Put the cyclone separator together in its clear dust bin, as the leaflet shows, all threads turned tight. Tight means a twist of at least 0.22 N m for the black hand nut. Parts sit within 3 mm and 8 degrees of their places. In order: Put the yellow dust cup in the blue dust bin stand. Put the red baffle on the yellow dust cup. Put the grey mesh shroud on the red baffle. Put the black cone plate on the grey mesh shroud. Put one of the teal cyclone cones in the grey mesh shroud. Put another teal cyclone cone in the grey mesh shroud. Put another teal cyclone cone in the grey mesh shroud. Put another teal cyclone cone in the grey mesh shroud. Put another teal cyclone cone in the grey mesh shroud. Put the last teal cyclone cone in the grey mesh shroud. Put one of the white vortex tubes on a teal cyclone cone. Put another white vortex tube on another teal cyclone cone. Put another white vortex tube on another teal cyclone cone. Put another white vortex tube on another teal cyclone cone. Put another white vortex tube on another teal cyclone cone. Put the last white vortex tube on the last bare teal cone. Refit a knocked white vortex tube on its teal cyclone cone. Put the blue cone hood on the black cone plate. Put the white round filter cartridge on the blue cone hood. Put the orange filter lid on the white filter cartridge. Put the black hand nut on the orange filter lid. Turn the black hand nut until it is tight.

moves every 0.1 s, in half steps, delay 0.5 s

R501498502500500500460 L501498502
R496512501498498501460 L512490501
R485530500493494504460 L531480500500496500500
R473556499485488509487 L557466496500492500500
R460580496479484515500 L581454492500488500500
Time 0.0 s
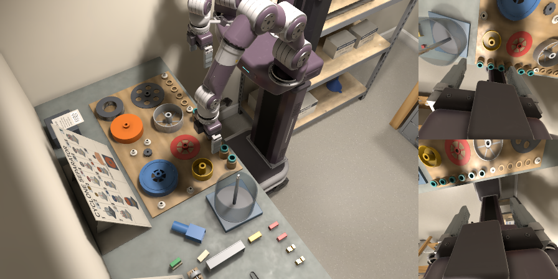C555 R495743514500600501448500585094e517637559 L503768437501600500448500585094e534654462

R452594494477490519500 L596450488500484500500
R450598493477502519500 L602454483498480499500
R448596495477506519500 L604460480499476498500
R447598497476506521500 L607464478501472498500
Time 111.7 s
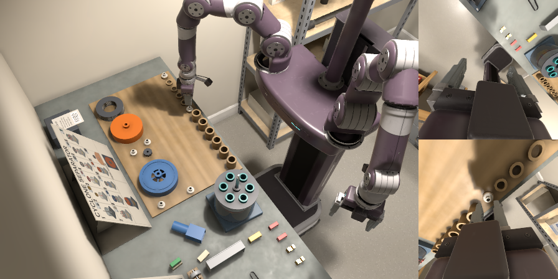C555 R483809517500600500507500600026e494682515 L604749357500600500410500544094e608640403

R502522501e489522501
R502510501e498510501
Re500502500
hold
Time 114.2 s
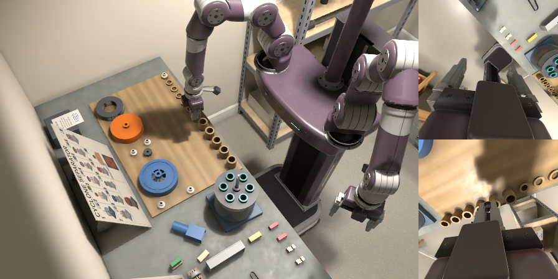C555 R490794483500600501465499594013e505669490 L604749356500600500410500544094e608640403

R524476391499468498500
R524476393498470499500
R524474393498470499500
R524474391498472499500
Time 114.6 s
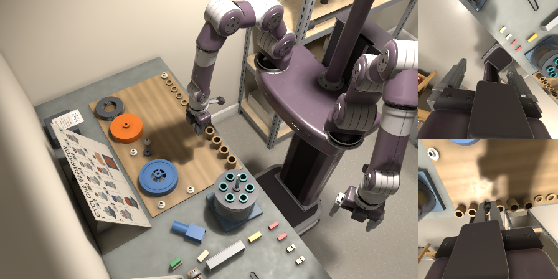C555 R495789461499600501441499581013e513666475 L604749356500600500410500544094e608640403

R524476393498476499500
R523476394498478499500
R525476395499478498500
R534478395498478499500
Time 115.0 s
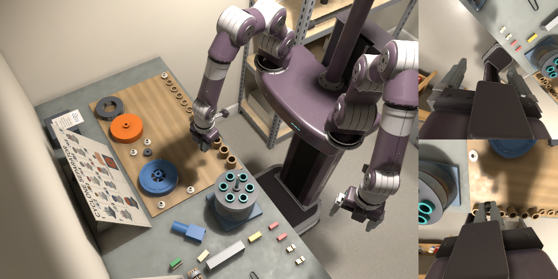C555 R500784435499600501422499563013e523665461 L604749356500600500410500544094e608640403

R548482403498478499500
R559488418498478499500
R559496441498482499500
R551506464498486499500
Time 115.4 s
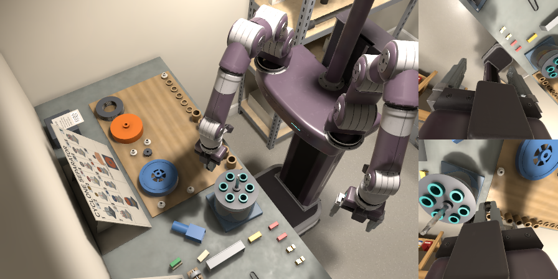C555 R504779415499600501414499551013e528667454 L604749356500600500410500544094e608640403

R533514484
R516518494
R504514499
hold
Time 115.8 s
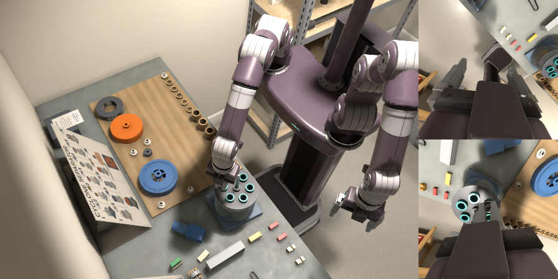C555 R515777396499600501407499537013e535672445 L604749356500600500410500544094e608640403

hold
hold
hold
hold
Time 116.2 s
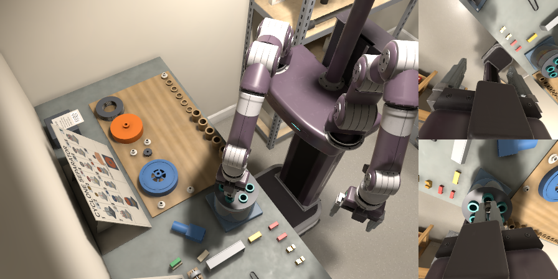C555 R520780392500600500406500533013e538675441 L604749356500600500410500544094e608640403

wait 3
R501508502
R502518501
R500522500
R499518502
R501512504
hold
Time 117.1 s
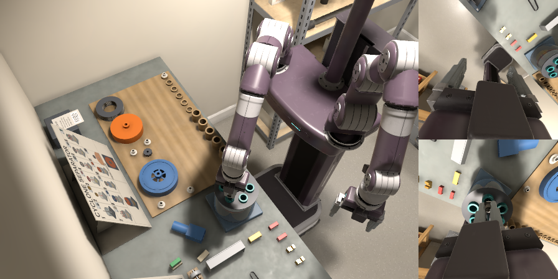C555 R520780392500600500406500533013e538676441 L604749356500600500410500544094e608640403

hold
hold
R499498502500502500510
hold
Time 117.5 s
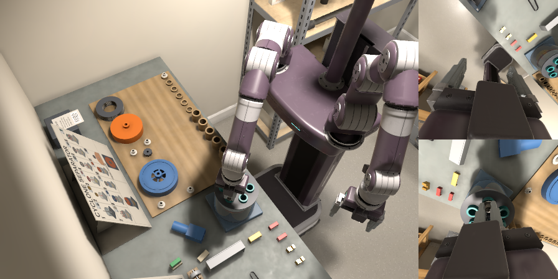C555 R520785392500600501406500533013e538679440 L604749356500600500410500544094e608640403

hold
hold
R501496502
R501480502500498500500
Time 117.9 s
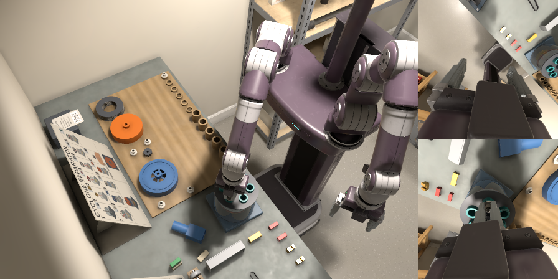C555 R520785392500600500406500533013e538679440 L604749356500600500410500544094e608640403

R497466505
R476462521500504500500
R453470537500510500503
R433488553500518500500
R420508562500524500500
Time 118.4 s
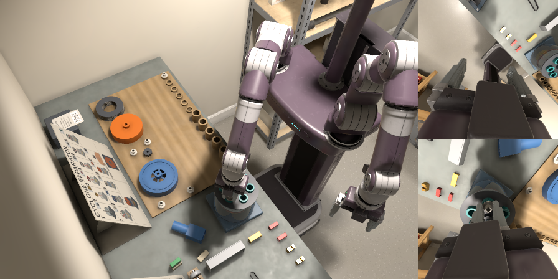C555 R520785392500600501406500534023e538679440 L604749356500600500410500544094e608640403

R419536564500526500500
R427558558500524500500
R438576548500520500500
R448588542499518502500
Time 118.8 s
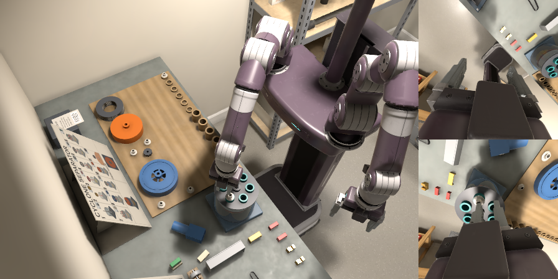C555 R514778396500600500407500537026e536674443 L604749356500600500410500544094e608640403

R453592539499516502500
R458584535499514502500
R470562527499510502500
R481538518499506502500
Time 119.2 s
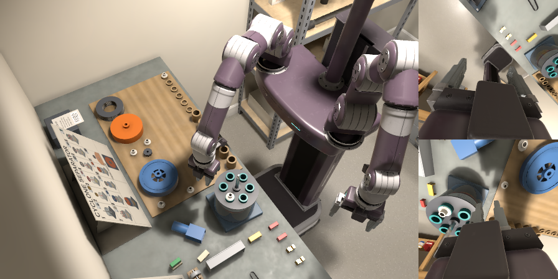C555 R497787408501600500415501553026e525677448 L604749356500600500410500544094e608640403

R492520508
R497508503499502502500
hold
hold
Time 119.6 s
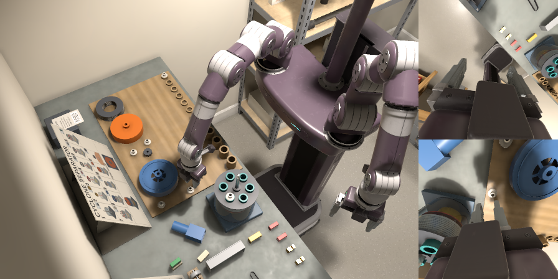C555 R488805416501600500422501563026e515691448 L604749356500600500410500544094e609640403

R501518504
R501536504
R501548504
R499546502
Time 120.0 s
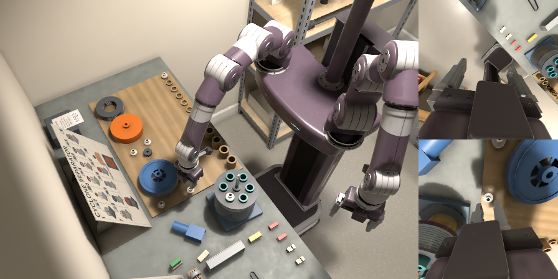C555 R486809417500600500424500564026e513695449 L604749356500600500410500544094e609640403

R501536502
R501522502
hold
R499500502
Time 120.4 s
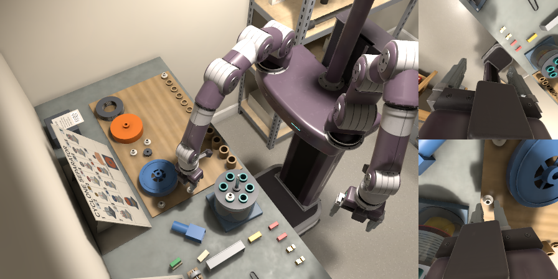C555 R486815417500600500424500564026e512699448 L604749356500600500410500544094e608640403

R499498502500500500474
hold
hold
hold
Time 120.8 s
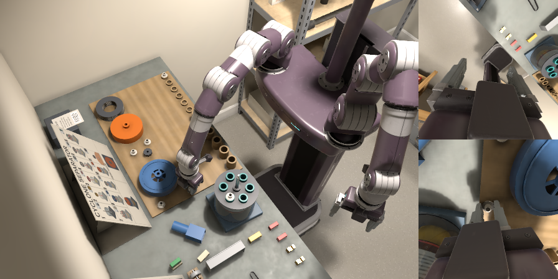C555 R486822418500600500424500564026e512706447 L604749356500600500410500544094e609640403

R501496502
R501480502
R501458502
R501430502500502500500
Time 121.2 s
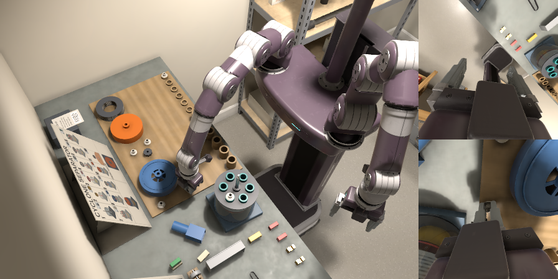C555 R486822417500600500424500564014e512707447 L604749356500600500410500544094e609640403

R502408501
R508398494
R519400484501496498500
R535412468501488498500
R551426453501482498500
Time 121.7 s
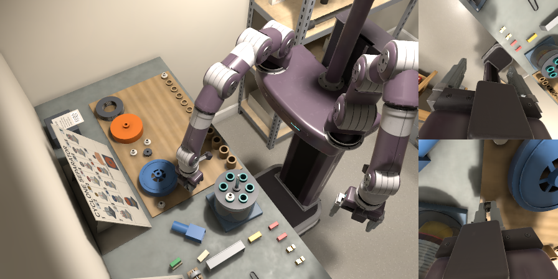C555 R486816417500600500424500565014e512703448 L604749356500600500410500544094e608640403

R560438443502478499500
R566442439500478500500
R566446439500478500500
R571448442501476498500
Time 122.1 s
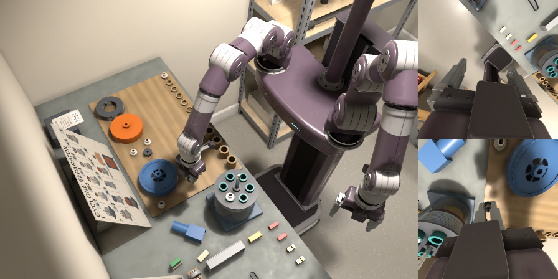C555 R488796415500600500423500563014e516686450 L604749356500600500410500544094e609640403

R578456448501476498500
R586466456499476498500
R590486474498476499500
R589502490500476500500
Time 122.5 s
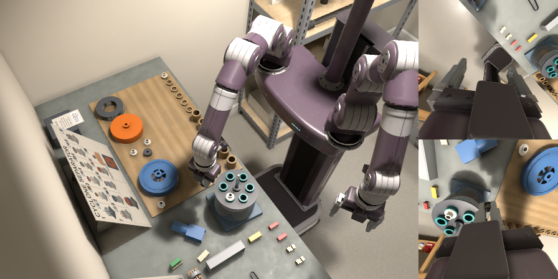C555 R501783402499600500414499551014e526678447 L604749356500600500410500544094e608640403

R572512502501482498500
R548516504499490498500
R526520505
R514520504
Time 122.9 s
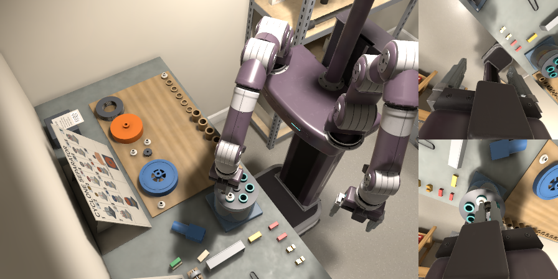C555 R517775392500600500406500535014e536674443 L604749356500600500410500544094e608640403

R505514503
hold
hold
hold
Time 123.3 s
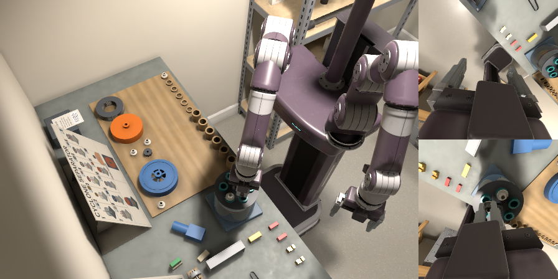C555 R531778391500600500403500524014e544673442 L604749356500600500410500544094e608640403

R499498504
hold
hold
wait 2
R501508502
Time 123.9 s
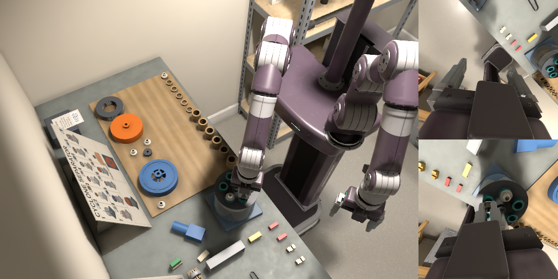C555 R532780391500600500403500524014e545675441 L604749356500600500410500544094e608640403

R501518502
R501522502
R501520502
R501512502
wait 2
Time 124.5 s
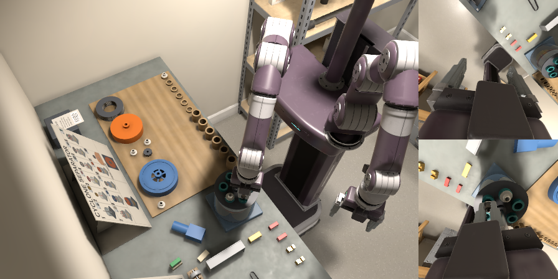C555 R532782391500600500403500524014e545675440 L604749356500600500410500544094e608640403

R499498502500500500510
hold
hold
R501498504
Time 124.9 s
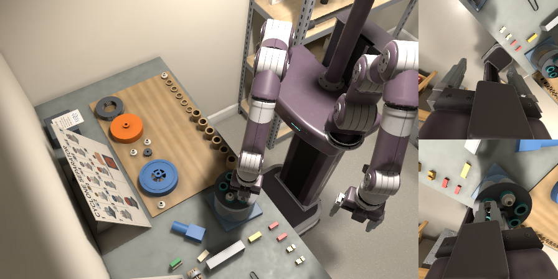C555 R532785391500600500403500524014e544678439 L604749356500600500410500544094e608640403

R501496504
R501480502
R495464503
R473462509500504500500
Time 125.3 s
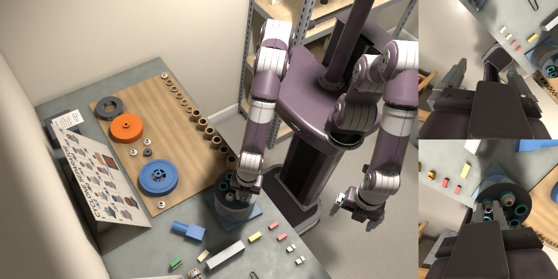C555 R532785391500600500403500524024e544678439 L604749356500600500410500544094e608640403

R445472519502510501503
R418486528500518500500
R403500539500524500500
R403512553500528500500
R411520566501528502500
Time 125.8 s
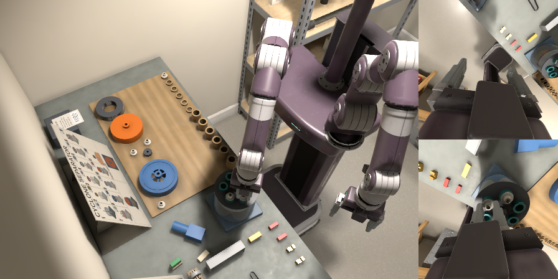C555 R531782391500600500403500524024e544675440 L604749356500600500410500544094e608640403

R419526574501526502500
R425528580499526502500
R427530582499528502500
R427532582499528502500e445508529 Le500502500
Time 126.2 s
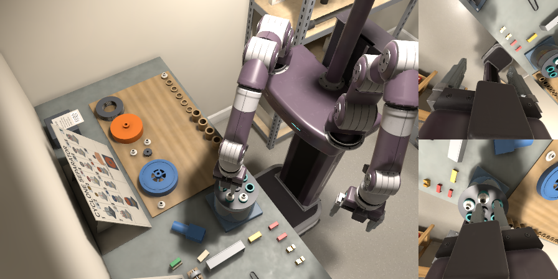C555 R516778396501600500407501536027e536674444 L604749356500600500410500544094e608640403

R429532583500528500500
R428532585502528501500
R429532583501528502500
R427532580499528502500
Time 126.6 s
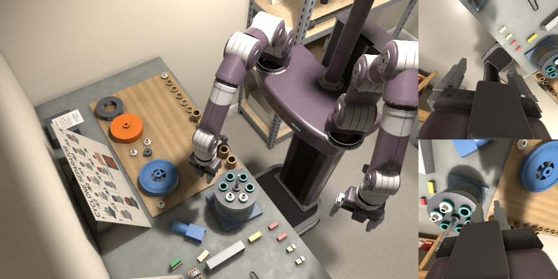C555 R498784410500600500416500554027e524675450 L604749356500600500410500544094e608640403

R427532582499528502500
R426530584501528502500
R427530582501526502500
R427532582501526502500
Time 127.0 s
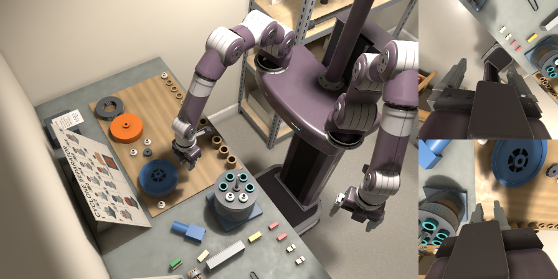C555 R482791427501600500428501570027e512677457 L604749356500600500410500544094e609640403

R429532581500526500500
R429532581500526500500
R430530579501524502500
R435528574501522502500
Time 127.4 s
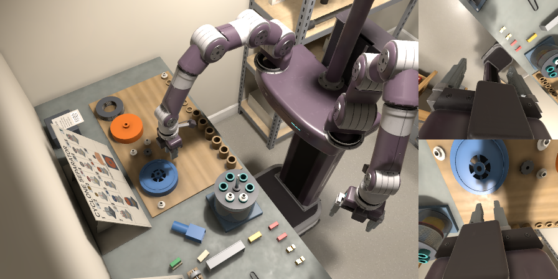C555 R467797444500600500444500583027e501683467 L604749356500600500410500544094e609640403

R452520556501516502500
R471512534501510502500
R485504517
R494500507
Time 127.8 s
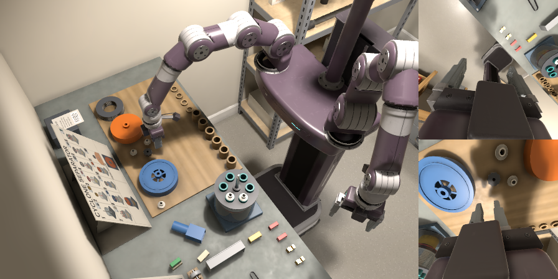C555 R451804461501600500461501592027e492693477 L604749356500600500410500544094e609640403

R499500502499500502500
hold
hold
hold
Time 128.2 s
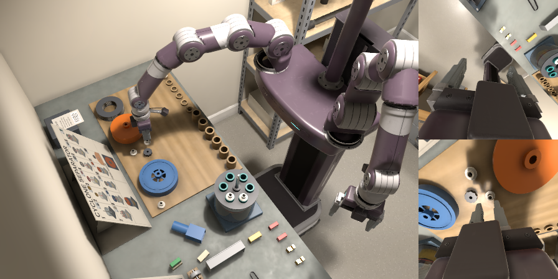C555 R440809472501600500473500596027e487701485 L604749357500600500410500544094e609640403

hold
hold
R502498499
hold
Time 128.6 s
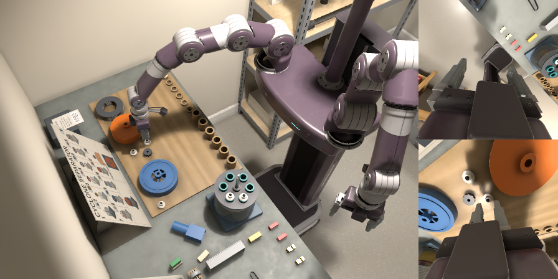C555 R439810473500600500473500596027e487702486 L604749356500600500410500544094e609640403

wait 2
R502516501
R504536501
R504546501
R502546501
R502534501
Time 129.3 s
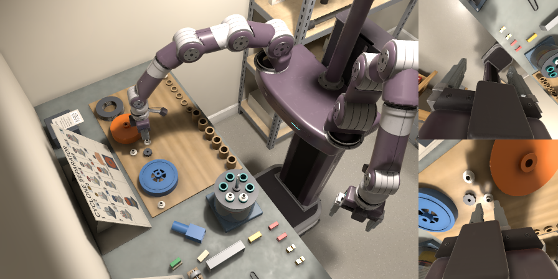C555 R439810473500600500473500596027e487702485 L604749356500600500410500544094e609640403

R502520501
R502508501
hold
hold
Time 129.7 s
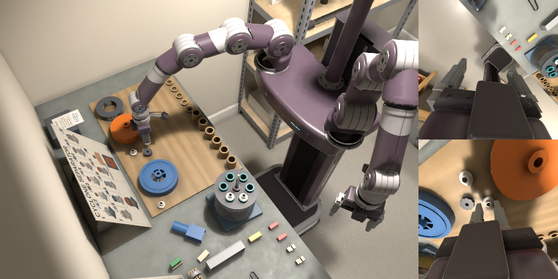C555 R440817473500600500473500596027e486707485 L604749356500600500410500544094e609640403

R499498502500500500473
hold
hold
hold
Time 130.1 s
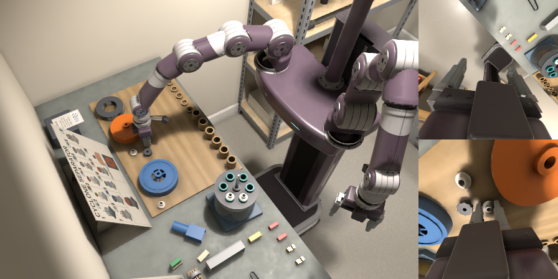C555 R440822473500600500473500596027e486713485 L604749356500600500410500544094e609640403

R502494501
R504478499
R507456496
R524436479500496500500
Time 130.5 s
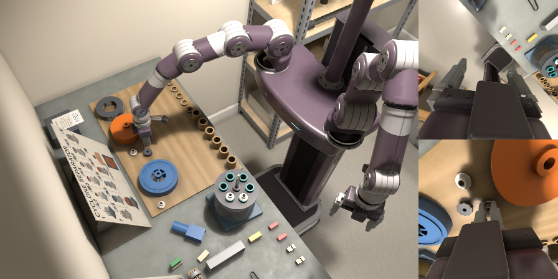C555 R440822473500600500473500596014e486713485 L604749356500600500410500544094e609640403

R545428460501490498500
R563436442501484498500
R573452432501480498500
R576462429501476498500
R579464428499474498500
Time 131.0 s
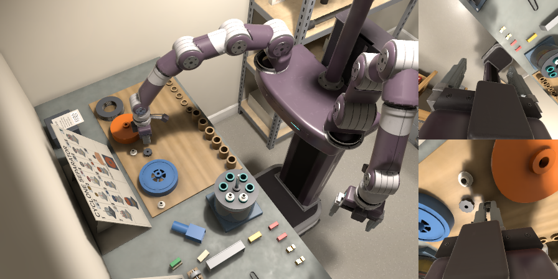C555 R440817472499600500473500596014e486708485 L604749356500600500410500544094e609640403

R579466428499474498500
R578466429501474498500
R579464428501472498500
R579464428499470498500
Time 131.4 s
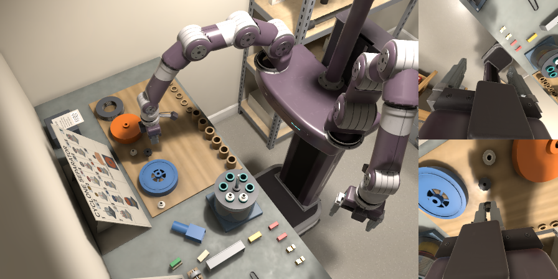C555 R452805461499600500463499593014e492692477 L604749356500600500410500544094e609640403

R579464428499470498500
R576464429499472498500
R576464429498472499500
R579464428500470500500
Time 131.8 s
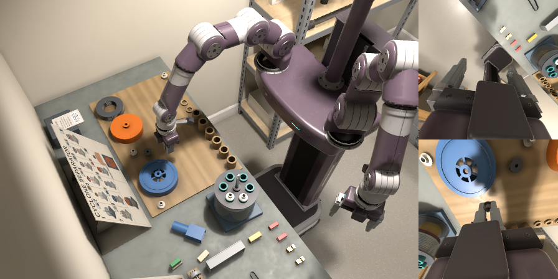C555 R468797446499600501446499584014e502682467 L604749356500600500410500544094e608640403

R578466429501470498500
R579464428499470498500
R576464429499472498500
R573466432501474498500
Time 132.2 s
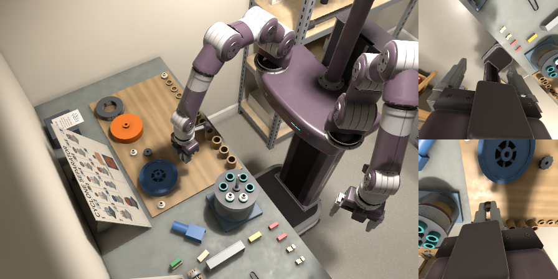C555 R484790431500600500430499571014e514675459 L604749356500600500410500544094e608640403

R563476442501478498500
R548488459498484499500
R529502477498492499500
R513512491
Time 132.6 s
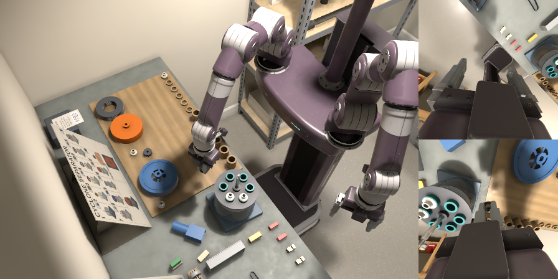C555 R500783415499600500416499555014e526671452 L604749356500600500410500544094e608640403

R504512499
hold
hold
R501498502
